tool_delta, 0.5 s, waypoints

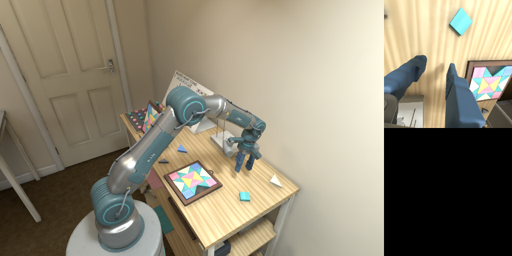R 218 757 784, -18 98 -6, -93 -18 -31, 46. Base. Camera 840, -1 55 84, 100 1 0

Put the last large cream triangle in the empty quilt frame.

R555375505503496521500 B500500500
